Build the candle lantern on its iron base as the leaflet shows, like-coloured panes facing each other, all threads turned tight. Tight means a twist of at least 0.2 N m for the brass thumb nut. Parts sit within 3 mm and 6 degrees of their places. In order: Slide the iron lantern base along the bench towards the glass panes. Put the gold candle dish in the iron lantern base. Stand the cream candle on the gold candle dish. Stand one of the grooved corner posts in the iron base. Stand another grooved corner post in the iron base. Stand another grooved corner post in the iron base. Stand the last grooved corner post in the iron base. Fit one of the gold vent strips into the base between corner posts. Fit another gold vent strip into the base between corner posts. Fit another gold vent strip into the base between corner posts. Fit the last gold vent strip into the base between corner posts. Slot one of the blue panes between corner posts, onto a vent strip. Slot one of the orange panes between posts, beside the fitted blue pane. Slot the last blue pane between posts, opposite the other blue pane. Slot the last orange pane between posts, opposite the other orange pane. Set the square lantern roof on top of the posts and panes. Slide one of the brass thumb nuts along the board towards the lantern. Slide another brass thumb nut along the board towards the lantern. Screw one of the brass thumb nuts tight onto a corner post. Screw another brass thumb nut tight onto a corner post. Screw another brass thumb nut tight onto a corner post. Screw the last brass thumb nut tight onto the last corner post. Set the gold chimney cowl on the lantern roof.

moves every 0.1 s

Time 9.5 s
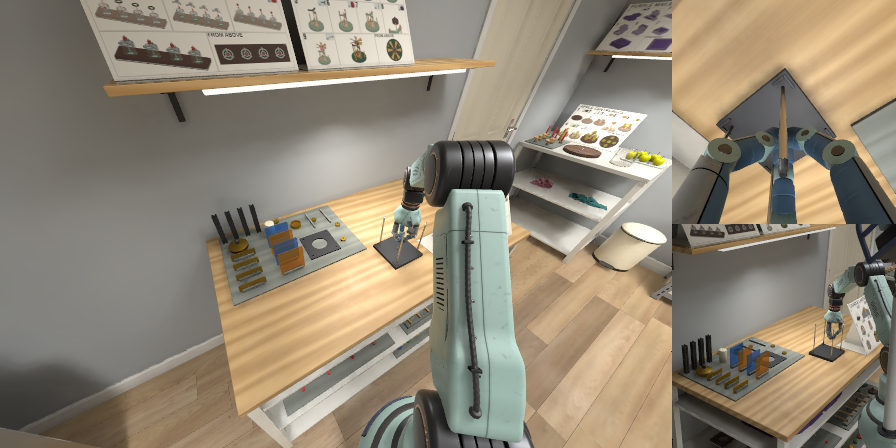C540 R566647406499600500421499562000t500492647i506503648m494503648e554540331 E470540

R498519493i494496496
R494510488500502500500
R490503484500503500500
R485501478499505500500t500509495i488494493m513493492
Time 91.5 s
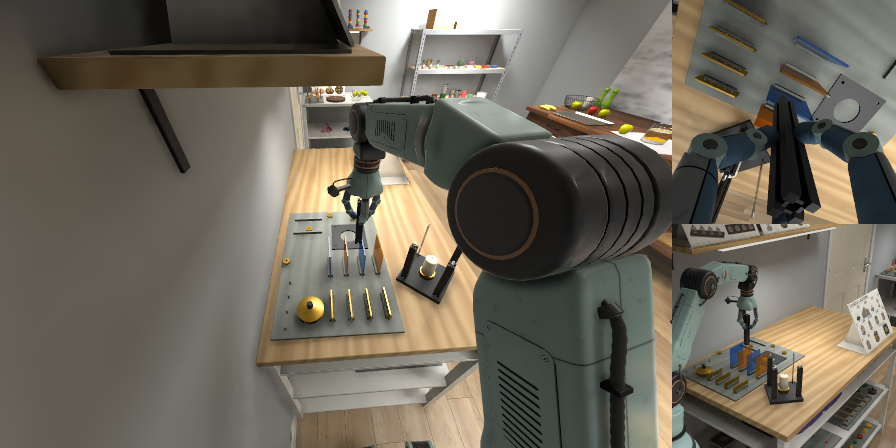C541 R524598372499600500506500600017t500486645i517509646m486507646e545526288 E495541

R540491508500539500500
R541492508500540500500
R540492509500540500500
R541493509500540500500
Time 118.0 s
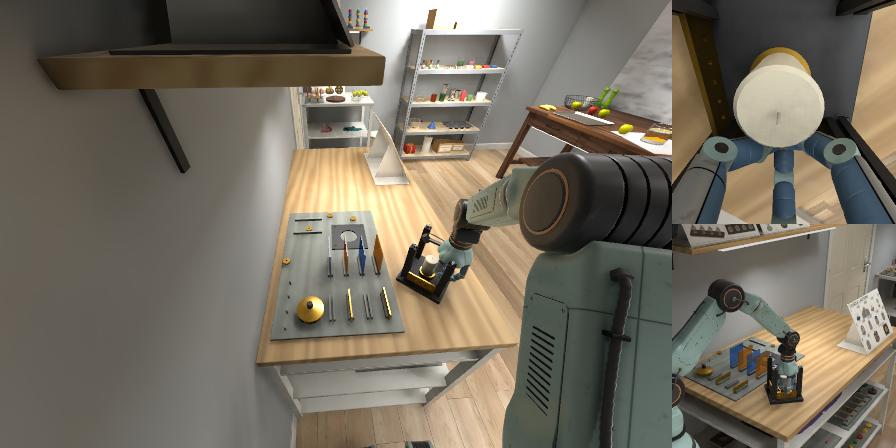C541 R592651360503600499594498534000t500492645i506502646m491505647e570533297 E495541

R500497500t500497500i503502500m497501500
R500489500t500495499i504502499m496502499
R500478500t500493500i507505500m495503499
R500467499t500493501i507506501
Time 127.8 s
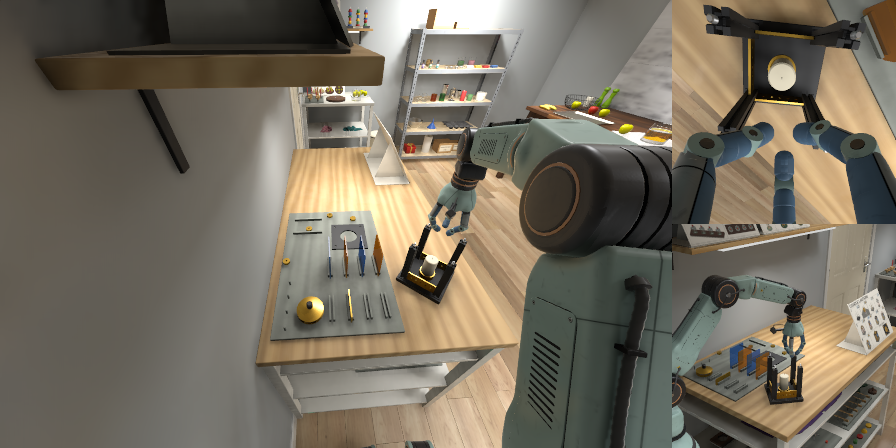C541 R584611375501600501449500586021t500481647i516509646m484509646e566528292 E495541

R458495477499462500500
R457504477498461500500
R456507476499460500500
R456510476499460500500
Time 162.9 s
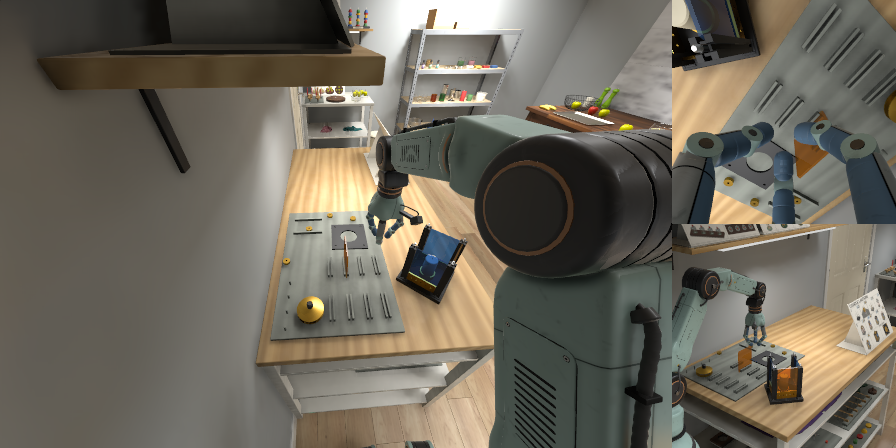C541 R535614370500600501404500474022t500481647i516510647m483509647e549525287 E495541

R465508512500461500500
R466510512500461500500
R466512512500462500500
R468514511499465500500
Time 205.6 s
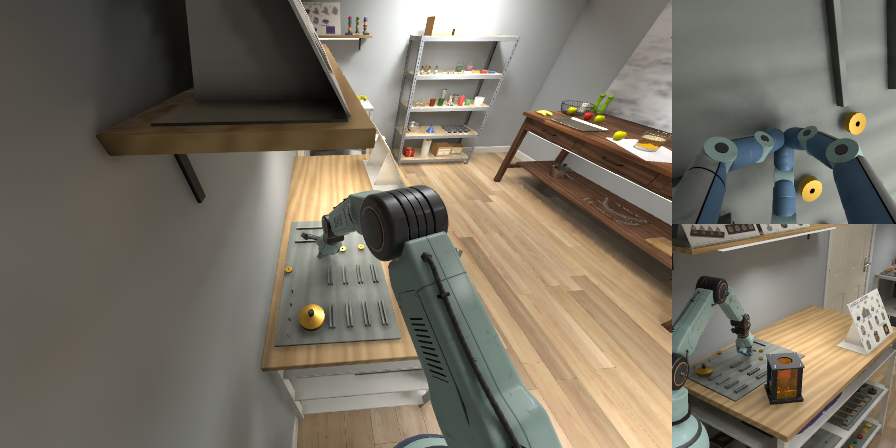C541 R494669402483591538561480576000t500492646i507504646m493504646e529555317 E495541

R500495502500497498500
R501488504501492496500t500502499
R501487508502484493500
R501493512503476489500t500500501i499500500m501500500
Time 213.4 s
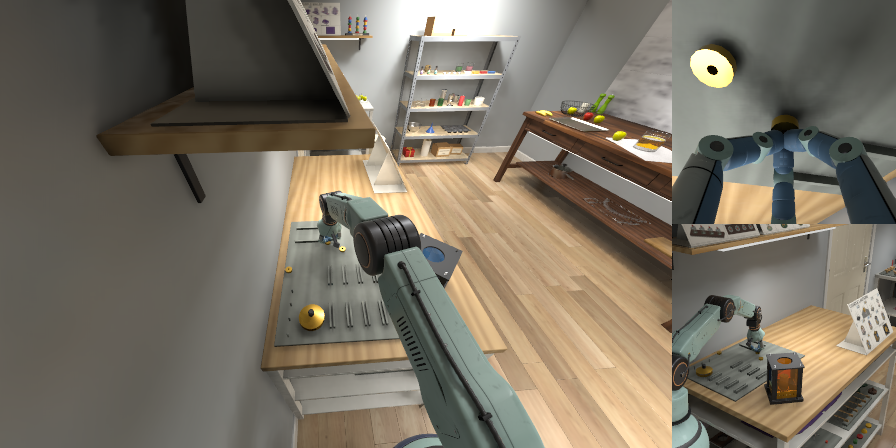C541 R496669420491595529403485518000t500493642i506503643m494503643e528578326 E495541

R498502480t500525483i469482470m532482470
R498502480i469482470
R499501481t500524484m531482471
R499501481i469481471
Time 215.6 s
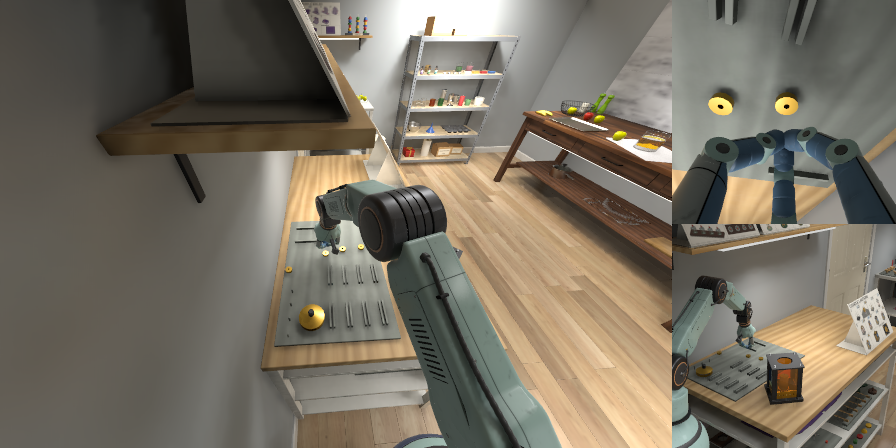C541 R495659404491596528403485518000t500492645i506503646m494503646e529555317 E495541

Rt500435506i559534505m441535505
Rt500431500i557534504
Ri540523496m460523496
Ri522513492m478512492
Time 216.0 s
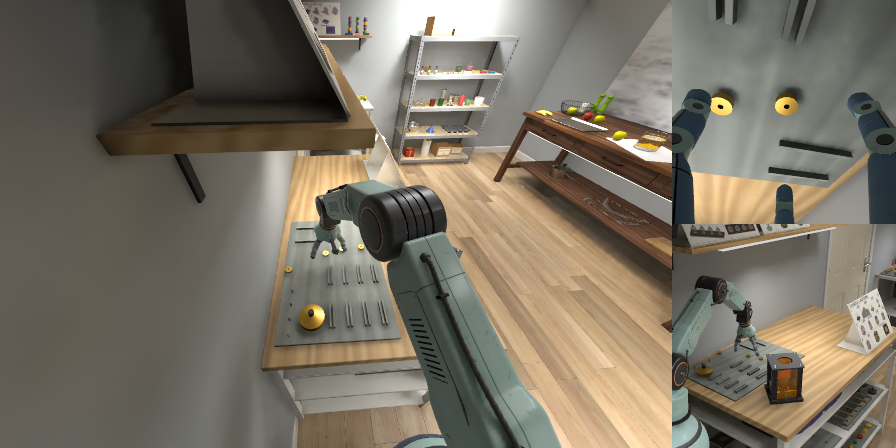C541 R495659404491596528403485518133t500421648i562536651m438537651e529555317 E495541

Rt500493497i512507495
Rm493504497
R500501500499501500500t500511499i492495499m508496499
R500502500497502500500t500513500m510494500
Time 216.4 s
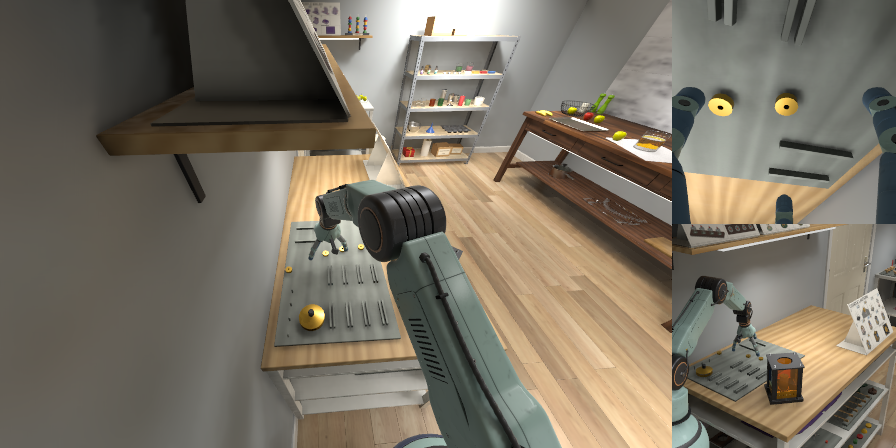C541 R495660404491596527403486519136t500424647i566538648m434538648e529555317 E495541

R500503500495503500500t500513499
R499503500495504499500t500508500i493496499m507495499
R499502500495504499500t500506500i492495499m508495499
R500502500495504499500t500505500i491495499m509495499
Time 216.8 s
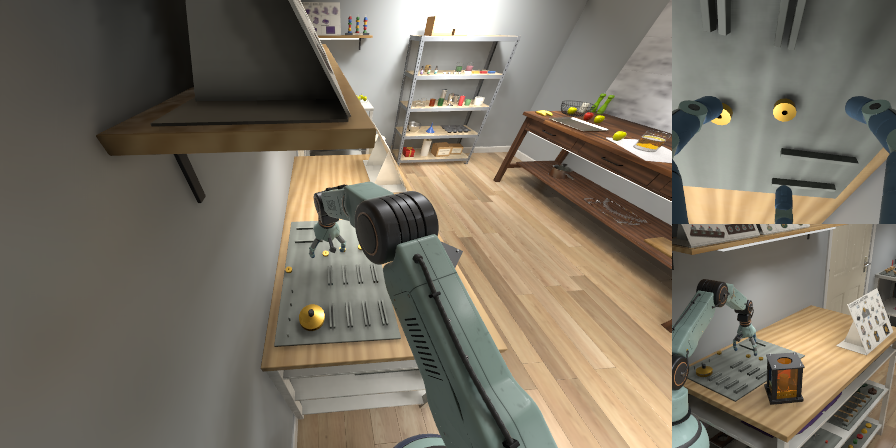C541 R494661403493598520404488525112t500435647i555532647m445532647e528559319 E495541

R500501500495504499500t500505500i491495500m510495500
R500501500495504499500t500506500i490494500m511494500
R500502500496504500500t500507500i489494500m511494500
R500501500496504499500t500508500i490494500m510494500
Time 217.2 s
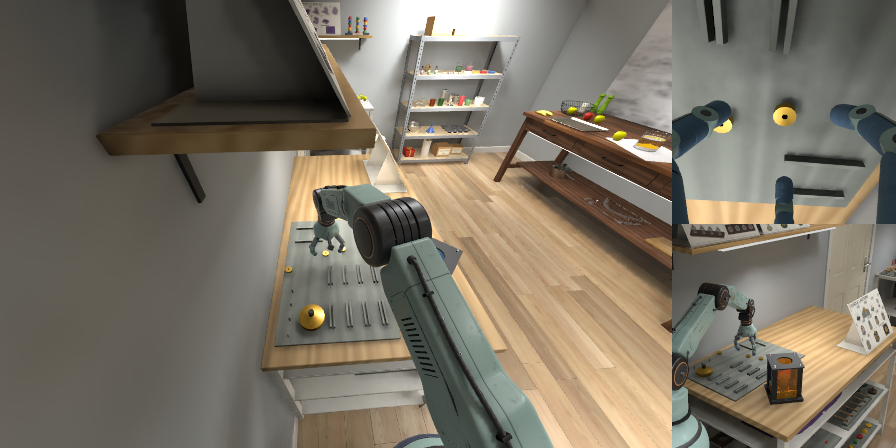C541 R495661403495599514406491532089t500443647i544525647m457525647e527563320 E495541

R499501500495504499500t500508500i490494496m510494495
R499501500495503499500t500508500i490494492m510494491
R500502501495504499500t500508500i489494488m512493487
R500501501495504499500t500511495i490494489m510494490
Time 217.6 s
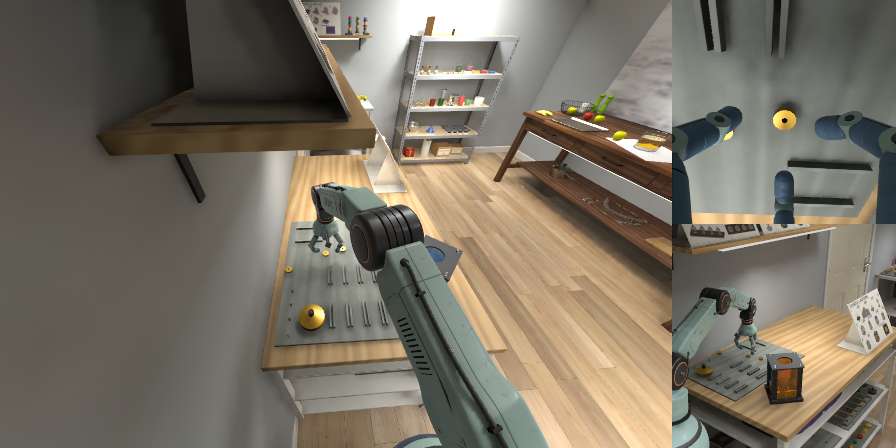C541 R494662403498600506408496538061t500453647i530518637m471517636e526569323 E495541

R499502500495504499500t500512491i491495493m505497494
R499501500496504499500t500512488i497498497m503498498
R500503500496503499500t500513490i497498499m503498499
R500505500497502499500t500509495i499500500m500499500
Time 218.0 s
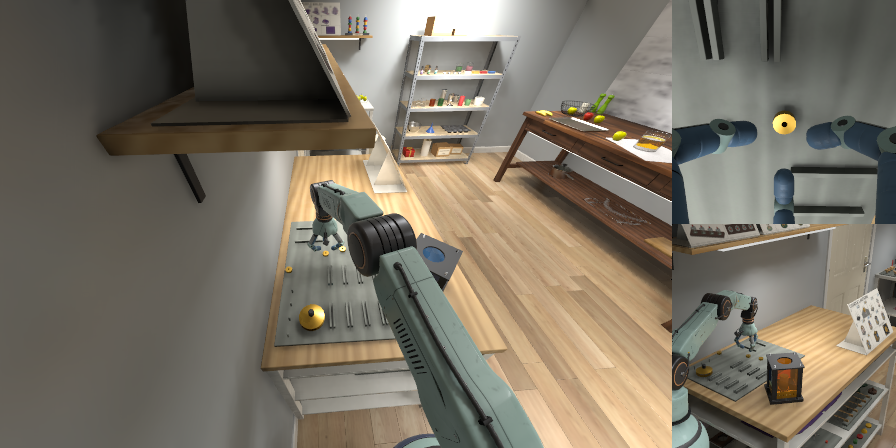C541 R494663403499600500410500543042t500469634i524514632m476514632e525576325 E495541

R500505500t500505501i492496497m507496497
Rt500494504i499500500m501500500
Rt500498499
Rt500501497
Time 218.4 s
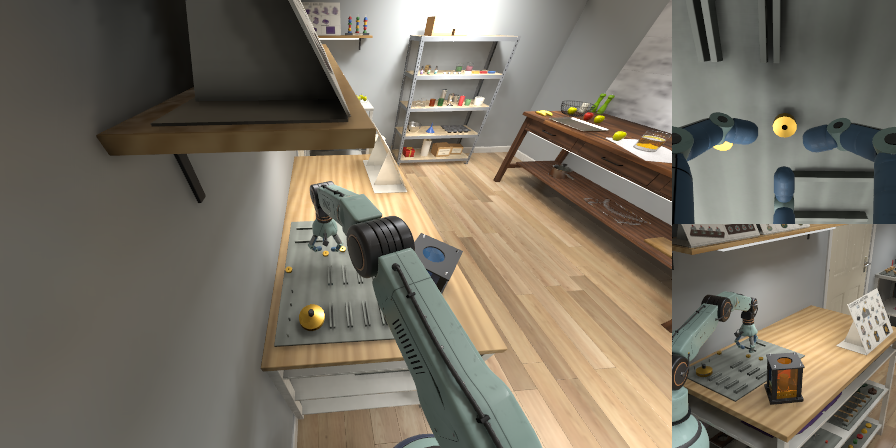C541 R494663403500600499410500543040t500469635i522513632m477513632e525577325 E495541

hold
R500504500t500503499
R499511501500501500500t500502499
R499518501t500507499i496497500m504498500
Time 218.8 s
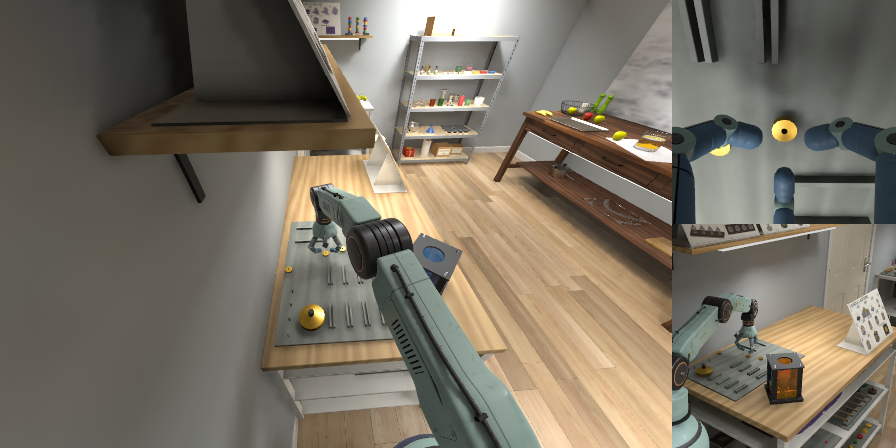C541 R494667403500600499410500544038t500472633i523514632m477514632e525579326 E495541

R499522501
R500521500m504497500
R500517500t500503500i496498500m504497500
R500511500i496498500m504497500
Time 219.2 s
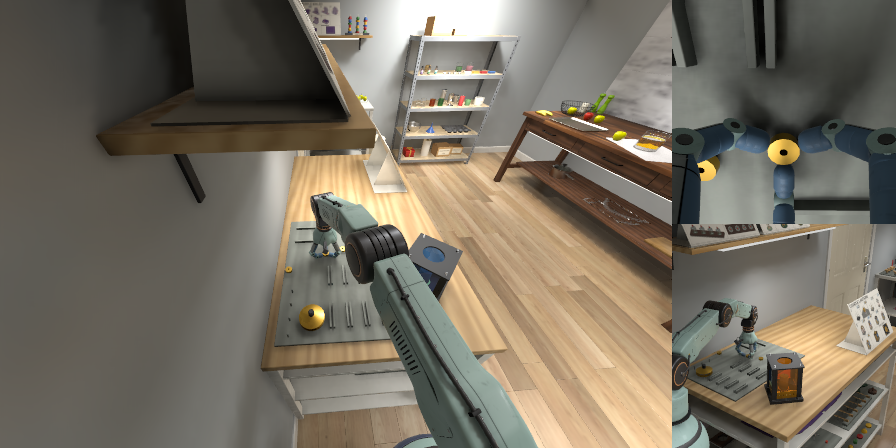C541 R494675403500600499410500544026t500479632i518511632m482510632e524584327 E495541

R500505500t500502500i496498500m504498500
Rt500503500i496498500m504498500
Rt500499500i500499500m501500500
R501495500t500502498i496498497m504498497
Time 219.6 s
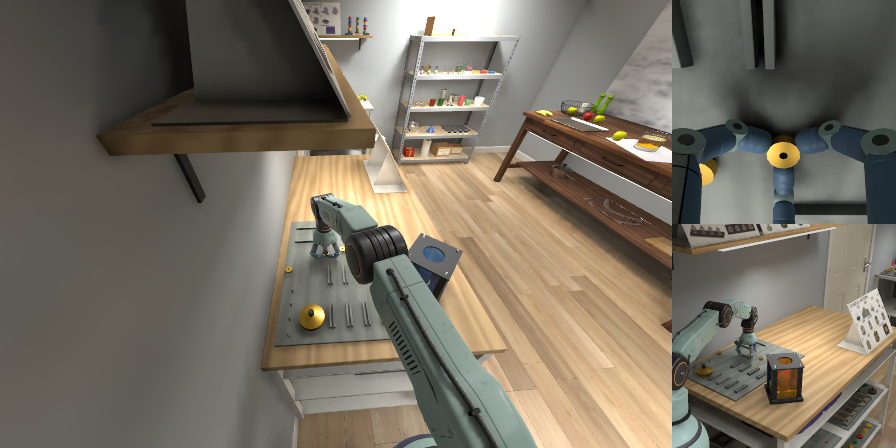C541 R494675403500600499410500544023t500479633i517509633m483510633e524585327 E495541

R502484500500499500500t500505497i492495494m508495494
R510474498500494500500t500508495i489494492m511494492
R526469495500485500500i490495494m510495494
R540467492500477500500t500506496
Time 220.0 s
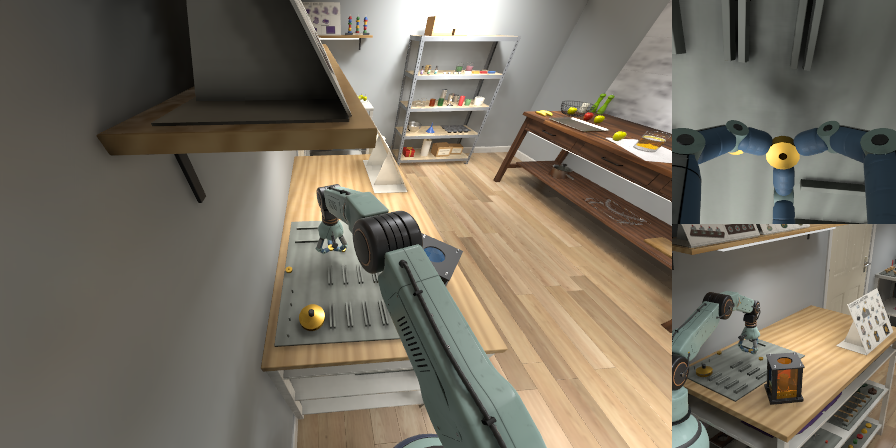C541 R502664402500600500404500529020t500481631i516509631m485509631e528574325 E496541

R548468491500473500500t500506497m509495495
R551469490500470500500
R552471490499469499500
R552473490499469499500
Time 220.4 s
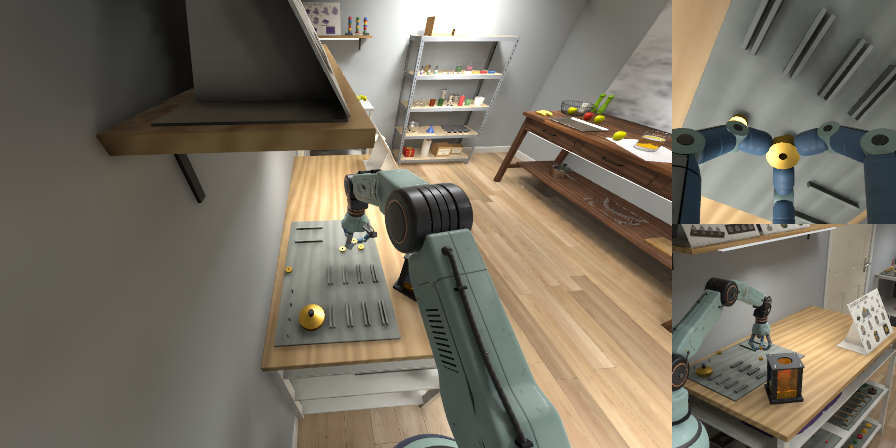C541 R524651398499600500401500485020t500481631i515509631m485509631e540556320 E495541

R553473490499469499500
R554473489500468499500
R554474489500468500500
R555474490499468500500
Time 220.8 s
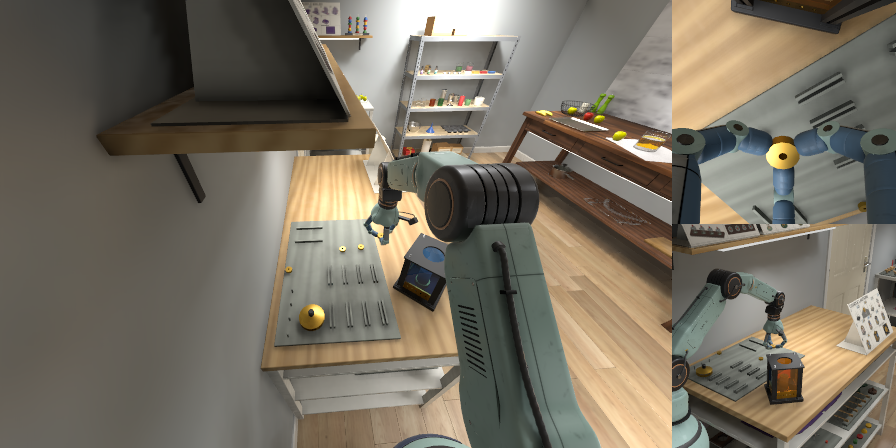C541 R547639393499600500419499442020t500481631i515509631m485509631e551544314 E495541

R555475490499468499500
R553478490500468499500
R549481491500471499500
R541486492499476499500
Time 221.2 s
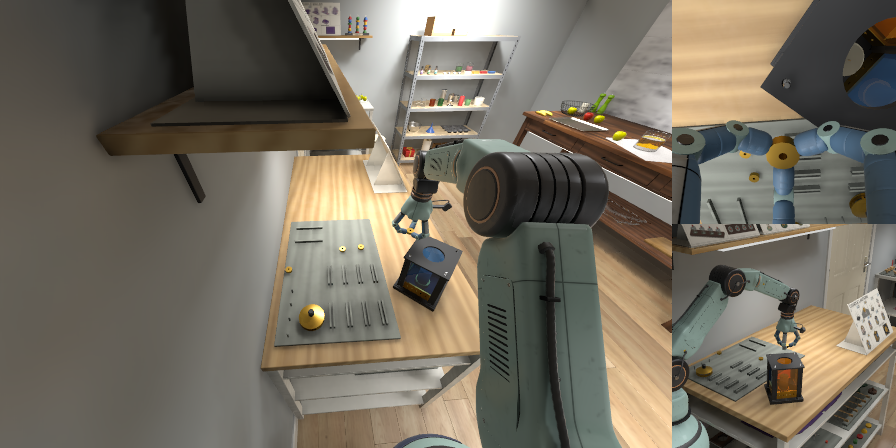C541 R569630389500600500452500412020t500481631i515509631m485509631e561538308 E495541

R531492494499482499500
R517497497500489500500
R507499499
R501500500500499499500
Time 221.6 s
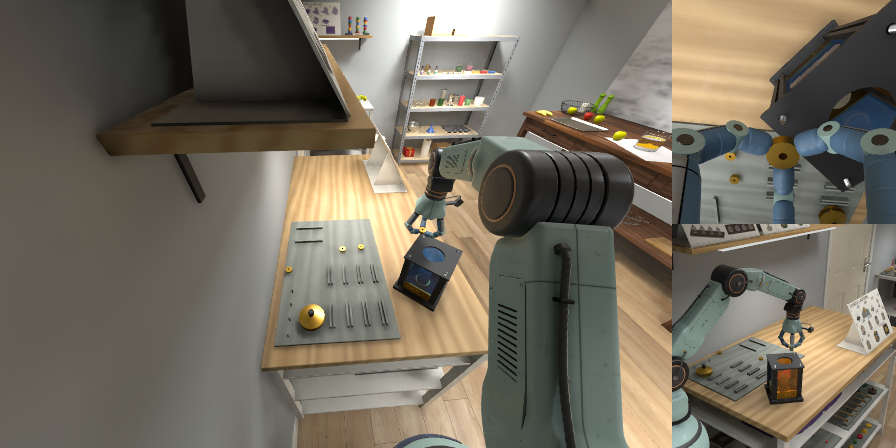C541 R576629388500600500465500406020t500481631i515509631m485509631e565537307 E495541

hold
hold
R505502501
R509505501
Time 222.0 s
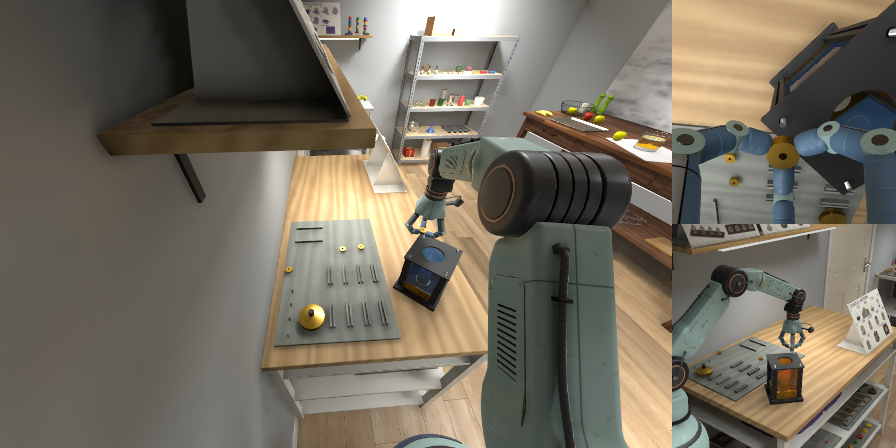C541 R577629388500600500465500406020t500481631i515509631m485509631e565537307 E495541

R509506502
R507506502
R504505501
R501505500
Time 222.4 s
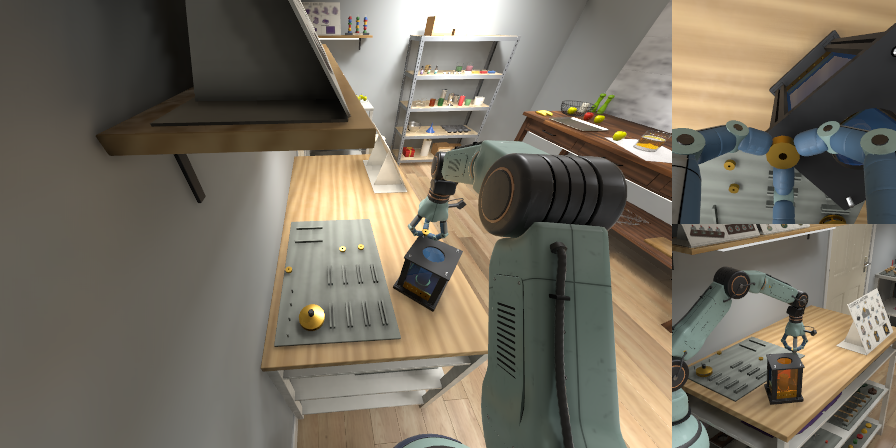C541 R580632388500600500465500406020t500481631i515509631m485509631e566538308 E495541

R500506500
R500506500500504500500
R500503500500525500500
R500501500500548500500
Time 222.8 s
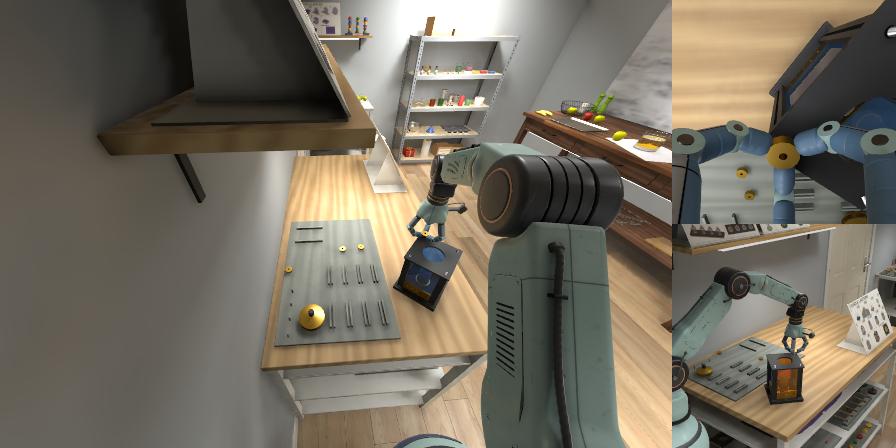C541 R580634389500600500443500418020t500481631i516509631m485509632e566539309 E495541

R500501500500558500500
R500501500500560500500
R500501500500560500500
R500500500500560500500
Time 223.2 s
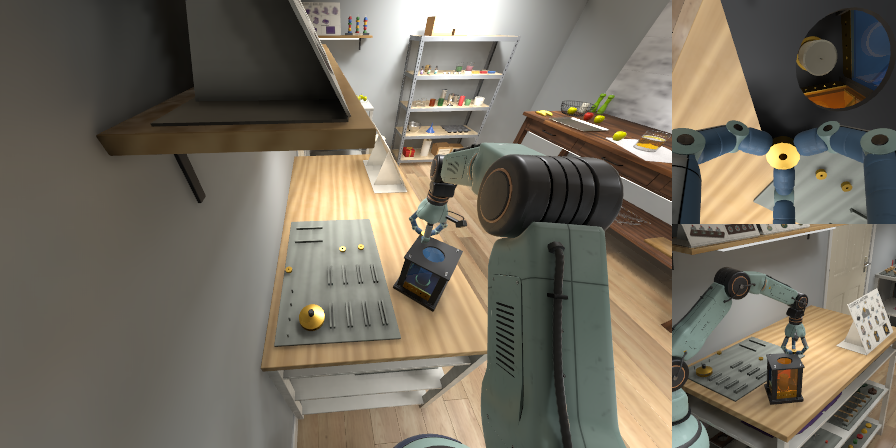C541 R579634389500600500400500493020t500481631i515509631m485509632e566539309 E495541

R500500500500560500500
R500501499500560500500
R500501499500561500500
R500500499500561500500
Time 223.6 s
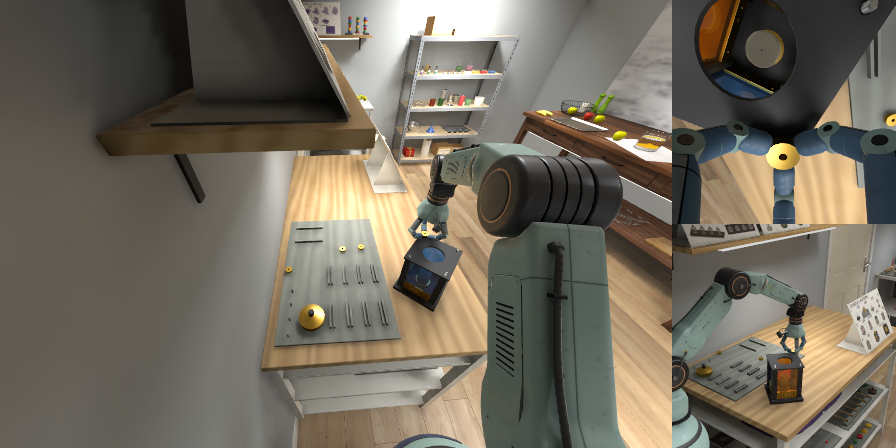C541 R579634389500600499433501575020t500481631i515509631m485509632e566539309 E495541

R500500499500560500500
R500500499500559500500
R500500499500560500500
R500500499500560500500
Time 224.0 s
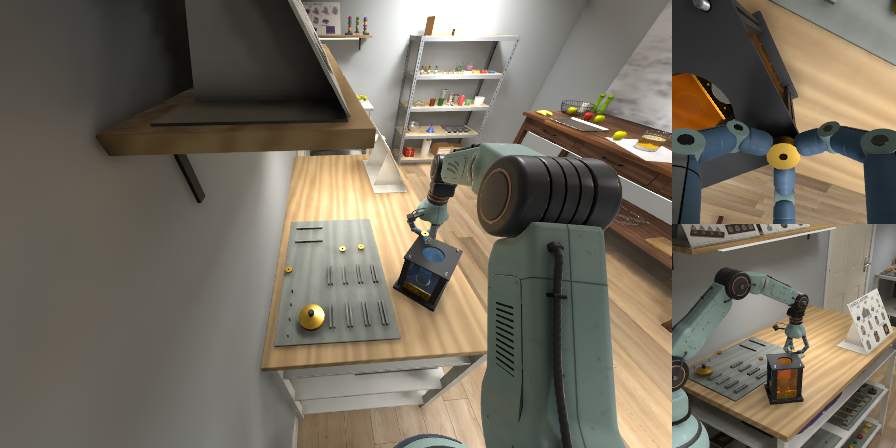C541 R580634389500600499516501599020t500481631i515509631m485509632e566539309 E495541

R499500499500560500500
R499500499501560500500
R499500499501560499500i491494494m509493493
R499500499500561500500
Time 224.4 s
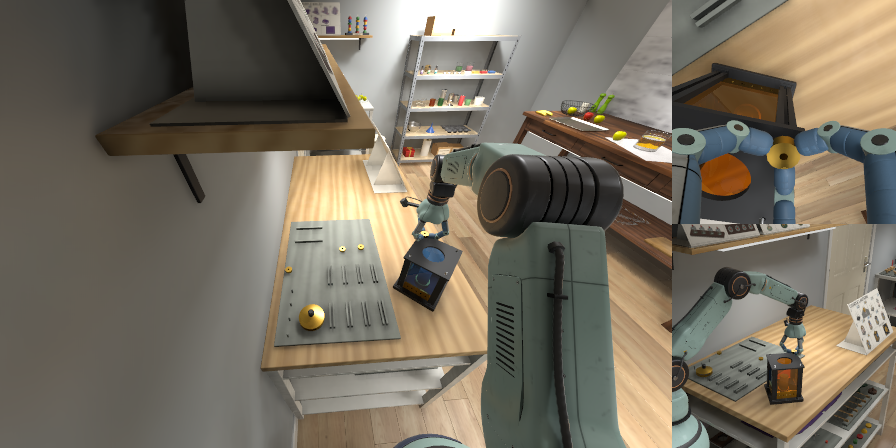C541 R580634389501600500587500549020t500481631i516509632m485509632e566539309 E495541

R499500499500560500500
R499500500500560500500
R499500500500559500500
R499500500501560500500
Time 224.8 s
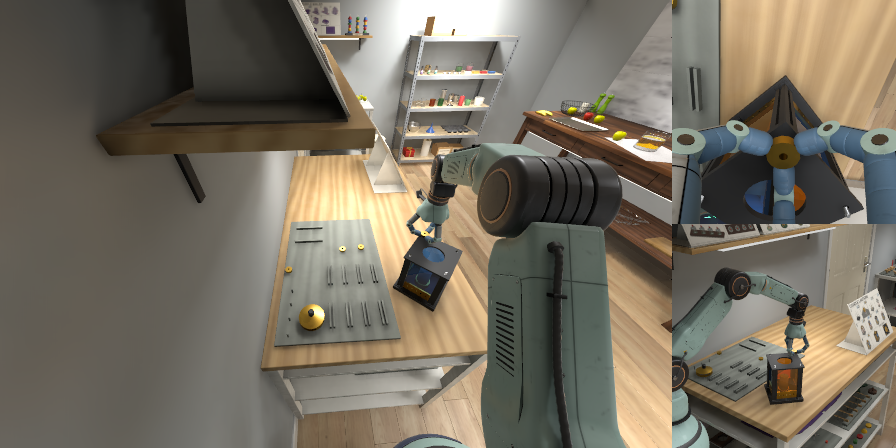C541 R580634388500600499592500462020t500481631i516509632m485509631e567539309 E495541

R499500500501559499500
R499500500500560499500
R499500500500560500500
R499500500500555500500
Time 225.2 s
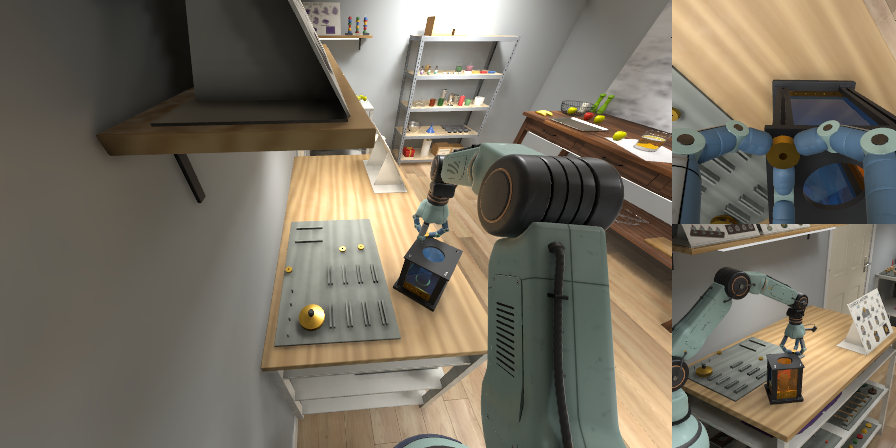C541 R580634388500600500528500404020t500481631i516508632m485508631e566539309 E495541

R500500501500536500500
R500500501
hold
R500500500500500500500
Ri490495494m508494495
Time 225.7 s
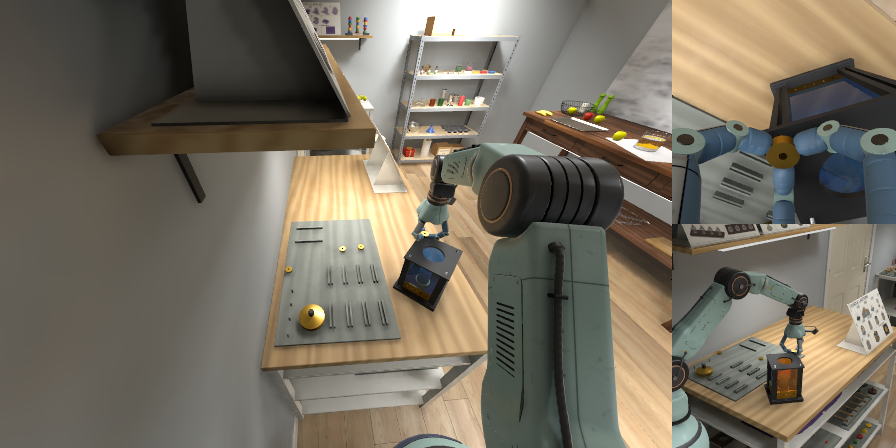C541 R580634388500600500507500400020t500481631i516509632m485508631e566539309 E495541

Rt500504498i492496496m506496496
R500500501500498500500t500502499i497499499m502498499
R500500501500493500500t500499500i501500500m499500500
R500500500500473500500t500497500i503501500m498501500
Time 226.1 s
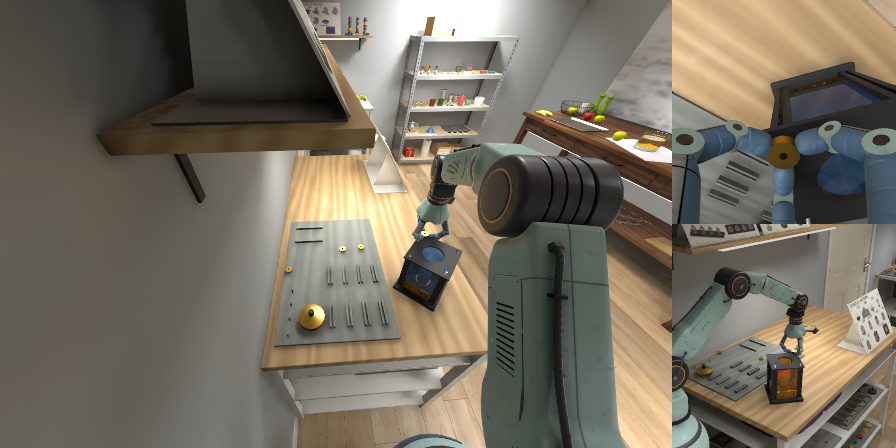C541 R580634389500600500517500401023t500480632i517510632m483509632e566539309 E495541

R499501500500452500500t500496500i503501500m498502500
R500501500500442500500
R500500500499439500500t500499500
R501499501499439500500i501500500m498501500
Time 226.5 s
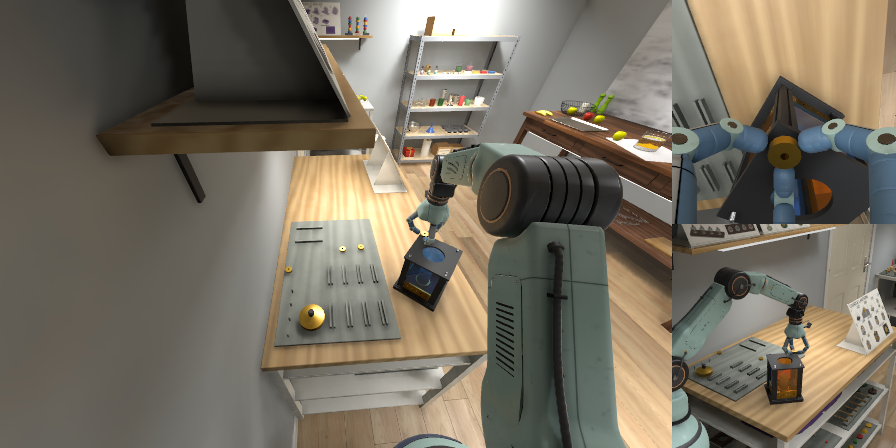C541 R579634388500600499586499449028t500477632i519511632m482511632e566539309 E495541

R501499501500441500500i501501500
R500499500500440501500t500500501i501501500m498501500
R500499500500439501500t500499501i501501500
R500500500500440500500
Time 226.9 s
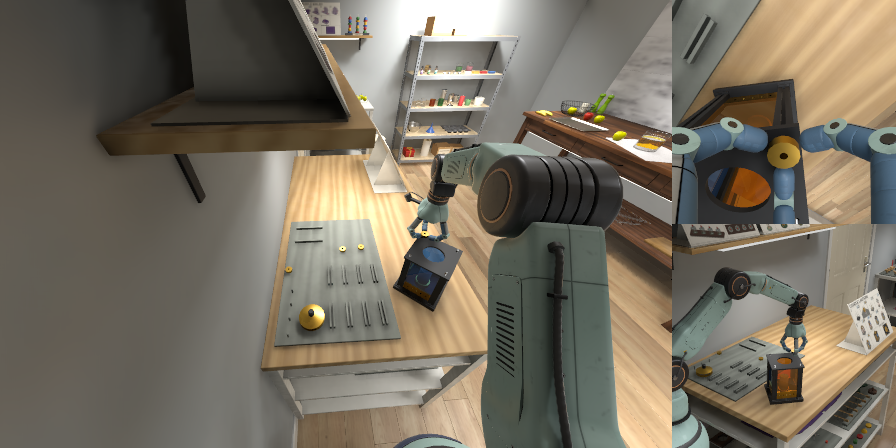C541 R580634389500600500593500536031t500476632i520512632m480512632e567539309 E495541

R500500500500441500500
R500500500500441500500
R500500500500441500500
R500500500499440500500
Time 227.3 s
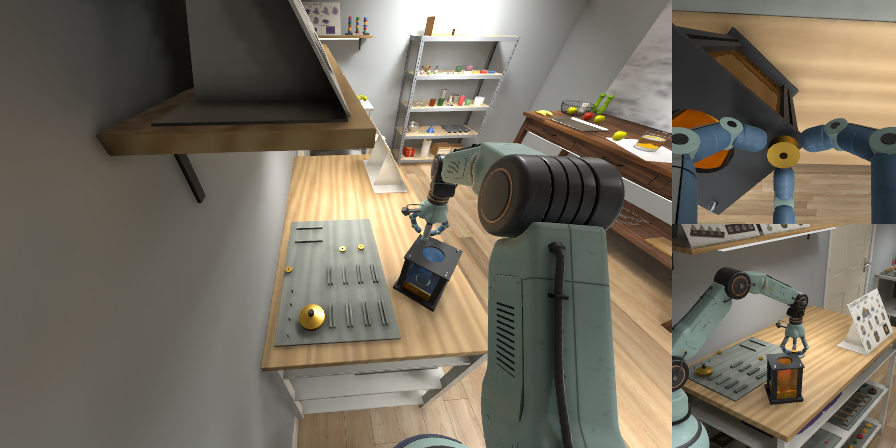C541 R580634389500600500530500595031t500476633i520512632m480512632e566539309 E495541

R500500500499440500500
R500501500500441500500
R500500500500440500500
R500500500500440500500
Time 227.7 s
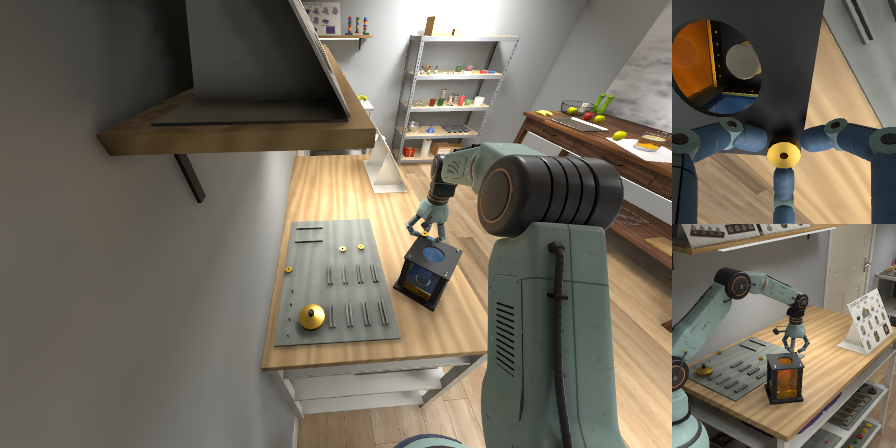C541 R580634389500600500444500583031t500476633i520512632m480512632e566539309 E495541

R500500500500439500500
R500500500499441500500
R500500500499440500500
R500500500500440500500
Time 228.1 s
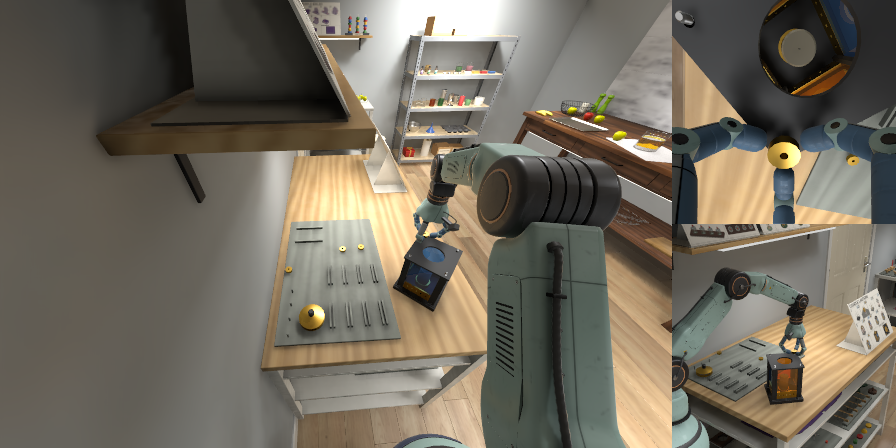C541 R580634389500600499400500508031t500476633i520512632m480512632e567539309 E495541

R500500500500441500500
R500500500500440500500
R500500500500440500500t500506500i496498500m504498500
R500500500500439500500
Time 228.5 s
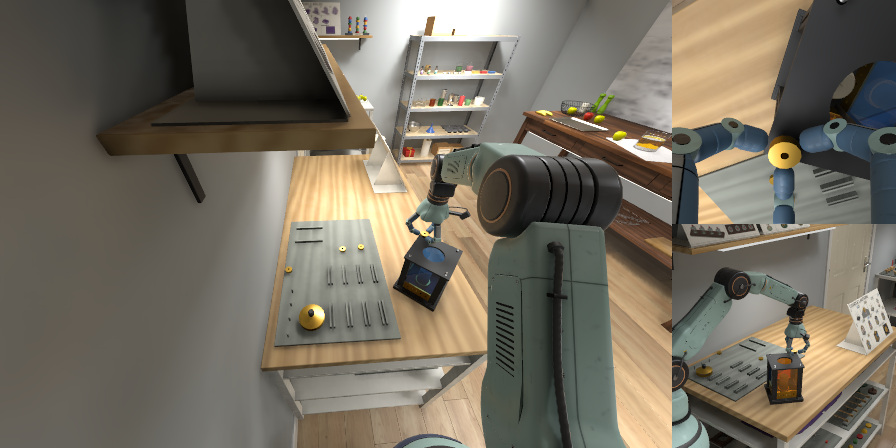C541 R580634389500600500431500427027t500479633i519511632m481511632e566539309 E495541

R500500500500444500500i496498500
R500500500500465500500t500504500i496498500m504498500
R500500500500488500500t500500499i498499499m501499499
R500500500500498500500t500503497i495496496m506497496
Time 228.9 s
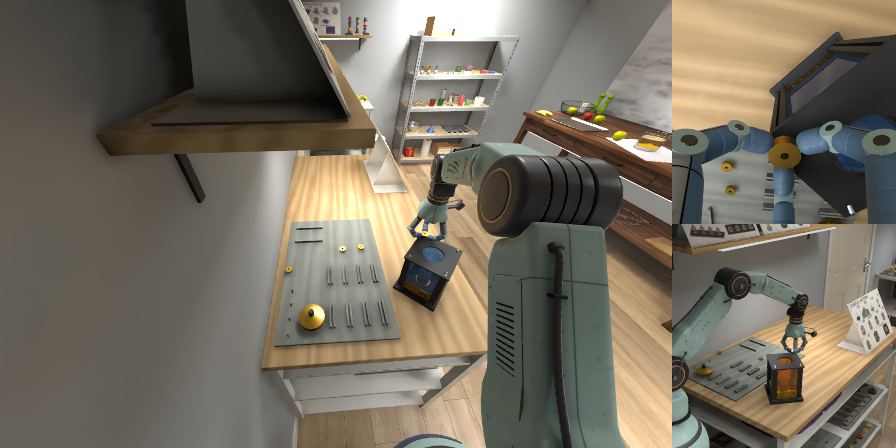C541 R580634389500600500468500405023t500481633i517510633m483510632e566539309 E495541

Rt500506495i491494493m509495493
R500500500500504500500i490493493m510495493
R500499500500525500500i491494494m510495494
R500499500500547500500m509495495
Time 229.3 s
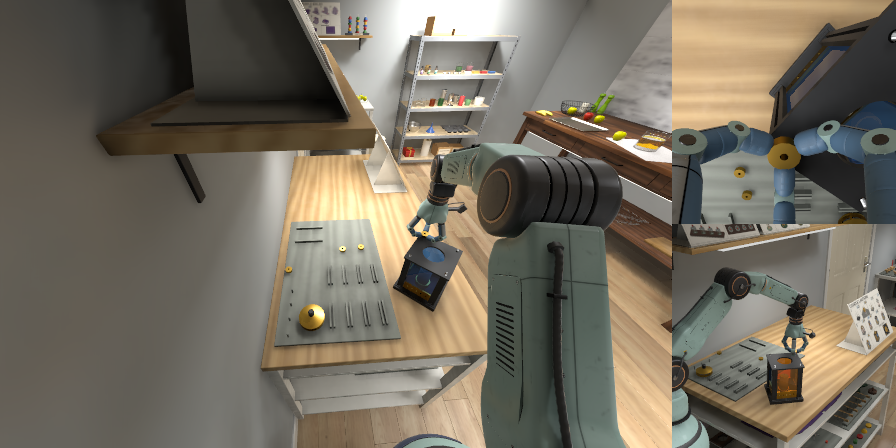C541 R580634389500600499446500416021t500482632i516509632m484510631e566539309 E495541

R500499500500558500500
R500499500500561500500
R500499500500560500500
R500499500500560500500
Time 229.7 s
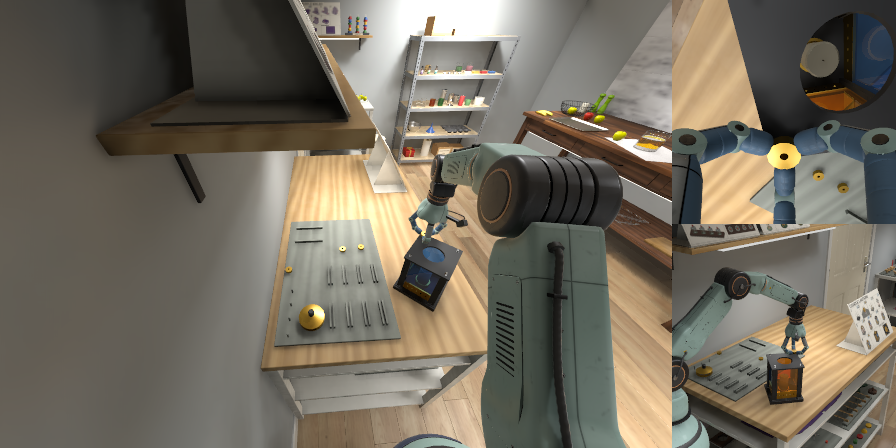C541 R580634389500600499401500490021t500482632i516509632m484510631e567539309 E495541

R500499500500561500500
R500499500500561500500
R500499500500560500500
R500499500500560500500
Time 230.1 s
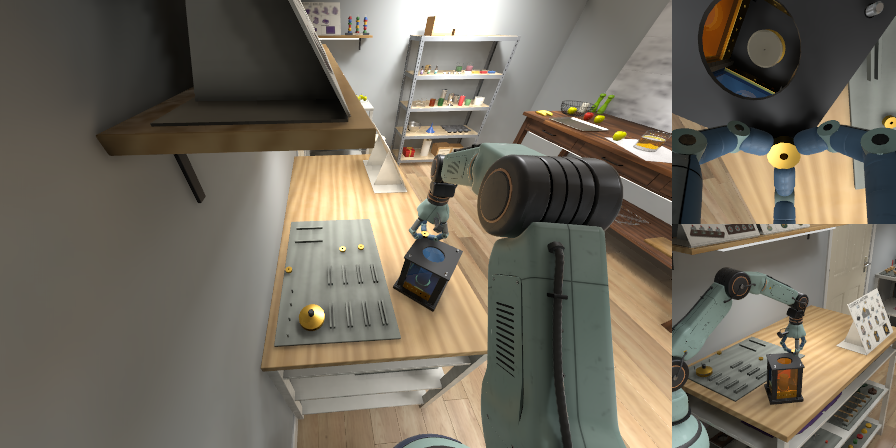C541 R580634389500600500430500572021t500482632i516508632m485510631e567539309 E495541

R500499500500560500500
R500499500500560500500
R500499500500560500500m508494494
R500499500500560500500
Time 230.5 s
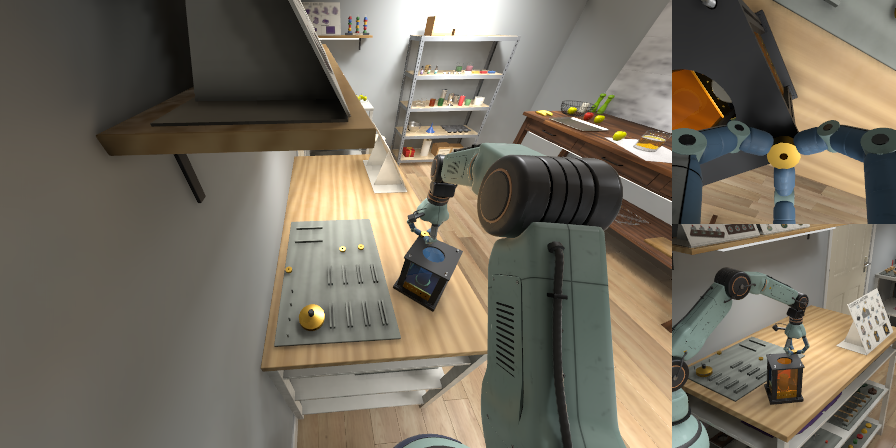C541 R580634389500600499513501599021t500481632i516508632m484509631e567539309 E495541

R500499500500560500500
R500499500500561499500
R500499500500561499500
R500499500501559500500
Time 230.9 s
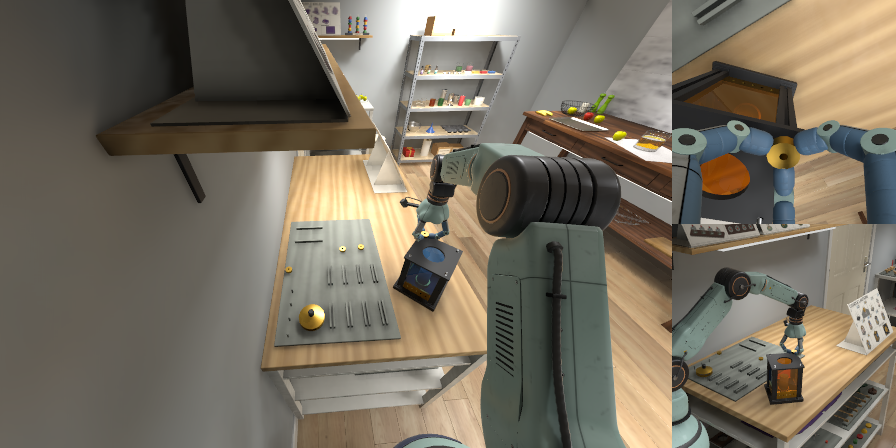C541 R580634389500600499586500551021t500481632i516508631m484509631e566539309 E495541

R500499500501559500500
R500499500500560500500
R500499500500560500500
R500499500500559500500i491496494m508493494
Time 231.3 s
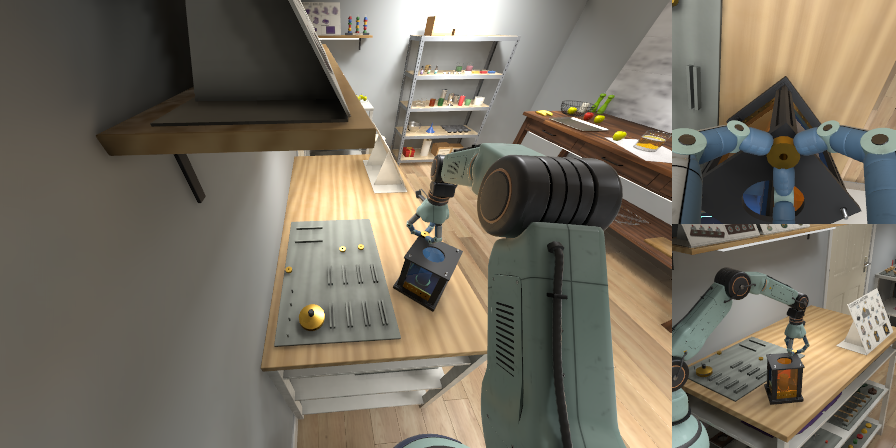C541 R580634389500600499597500474021t500481632i516508631m484509631e567539309 E495541

R500499500500559500500
R500499500500561499500t500505497i493497496m506495496
R500499500500560499500t500502499i498499499m503499499
R500499500500556500500t500499500i501500500m500501500
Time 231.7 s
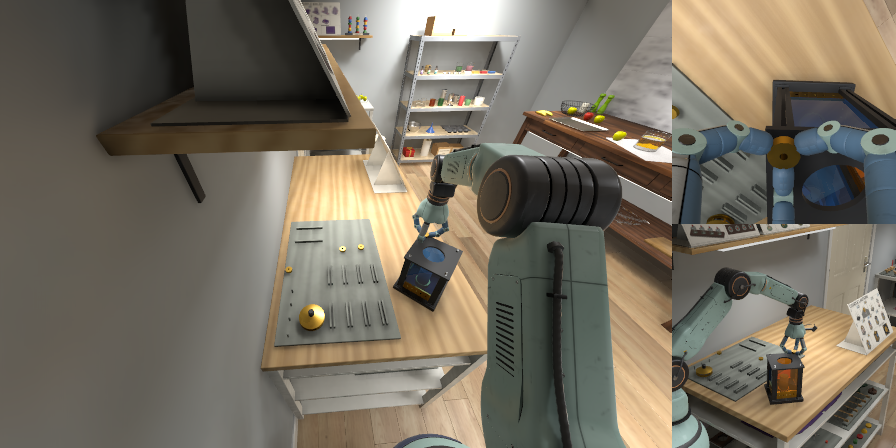C541 R580634389500600499531499405022t500481632i516509632m483509632e567539309 E495541

R500499500500535500500t500497500i503501500m498502500
R500499500500512500500t500496500i503502500m497501500
Rm498501499
hold
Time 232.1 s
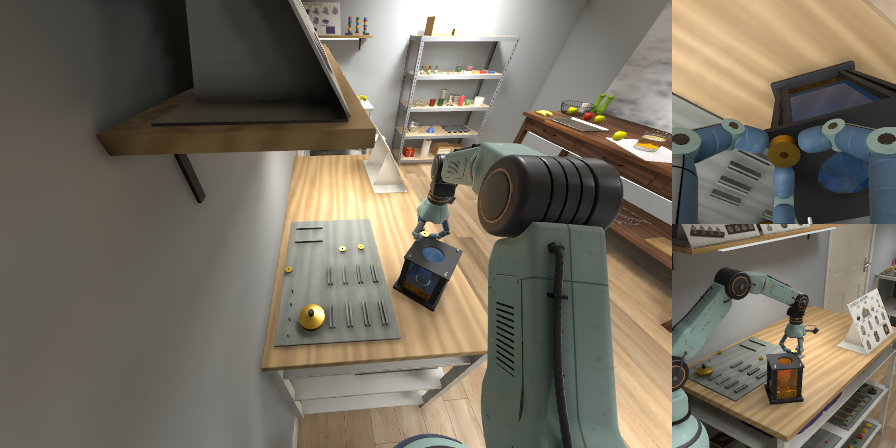C541 R580634389500600499511499401029t500477632i519511632m481511632e567539309 E495541

R500500500500496500500i501501500m499501500
R500500500500475500500i501501500
R500500500500453500500m499500501
R500501500500442500500t500499501m499500501
